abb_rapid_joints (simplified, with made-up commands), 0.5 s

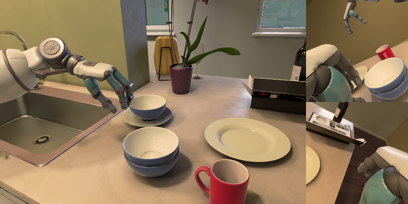R joints 140 34 -69 91 71 -98 53, 823 -101 273, 0 0 -100, 100 0 0, 119, tips 21 -14 152, 30 130 154, 6 130 155. L joints 113 91 -59 109 139 -57 -48, 629 402 159, 25 -38 -89, -45 77 -45, 26, tips 21 -35 153, 30 -81 155, 5 -81 155. Torso joints 272. Camera 336 -134 428, 57 71 -40, 76 -64 -6
T_ROB_R: MoveAbsJ [140.5,33.9,-69.1,91.4,71.0,-97.6,52.8], v10, fine, tool0;
T_ROB_R: g_MoveTo 119.0;
T_ROB_R: Set_thumb [21.3,-13.5,151.9];
T_ROB_R: Set_index [30.0,129.5,153.6];
T_ROB_R: Set_middle [5.7,130.2,154.5];
T_ROB_L: MoveAbsJ [112.7,90.7,-59.3,109.0,138.8,-57.0,-48.5], v10, fine, tool0;
T_ROB_L: g_MoveTo 25.8;
T_ROB_L: Set_thumb [21.4,-35.0,152.8];
T_ROB_L: Set_index [30.1,-81.1,154.6];
T_ROB_L: Set_middle [5.5,-81.3,154.5];
Set_torso [271.9];

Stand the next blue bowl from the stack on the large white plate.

T_ROB_L: MoveAbsJ [110.8,88.2,-58.9,112.6,141.3,-60.4,-51.6], v150, fine, tool0;
T_ROB_L: g_MoveTo 26.1;
T_ROB_L: Set_thumb [21.5,-34.7,152.9];
T_ROB_L: Set_index [30.0,-81.2,154.6];
